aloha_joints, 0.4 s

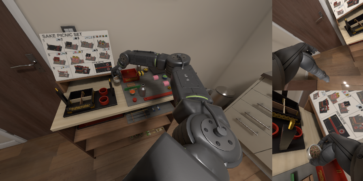R joints 97 56 -103 75 97 -48 -2, 638 -334 931, -1 1 -100, 94 35 0, 31, tips 12 9 104, 13 68 105, 5 38 52, -8 35 48, -18 35 43. L joints 8 116 20 115 107 -71 33, 429 341 1163, 0 0 -100, -100 0 0, 81, tips 13 10 103, 18 -89 104, 3 -90 105, -11 -90 102, -24 -88 86. Torso joints 655. Base. Head -42 43. Camera 115 -56 1331, 54 -50 -68, -67 -74 0
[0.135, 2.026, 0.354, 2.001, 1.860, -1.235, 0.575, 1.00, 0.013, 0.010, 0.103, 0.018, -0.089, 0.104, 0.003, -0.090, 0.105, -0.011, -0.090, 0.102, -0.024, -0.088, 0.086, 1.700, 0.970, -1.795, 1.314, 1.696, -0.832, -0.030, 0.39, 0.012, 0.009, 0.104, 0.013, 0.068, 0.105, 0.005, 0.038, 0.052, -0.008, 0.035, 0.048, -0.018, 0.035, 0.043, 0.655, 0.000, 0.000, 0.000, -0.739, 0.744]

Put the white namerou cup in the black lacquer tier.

[0.137, 2.025, 0.354, 2.001, 1.861, -1.237, 0.575, 1.00, 0.013, 0.010, 0.103, 0.018, -0.089, 0.104, 0.003, -0.090, 0.105, -0.011, -0.090, 0.102, -0.024, -0.088, 0.086, 1.731, 0.704, -1.830, 1.229, 1.623, -0.826, 0.199, 0.20, 0.013, 0.025, 0.102, 0.014, 0.052, 0.103, 0.005, 0.037, 0.053, -0.009, 0.035, 0.047, -0.018, 0.035, 0.043, 0.655, 0.000, 0.000, 0.000, -0.738, 0.744]
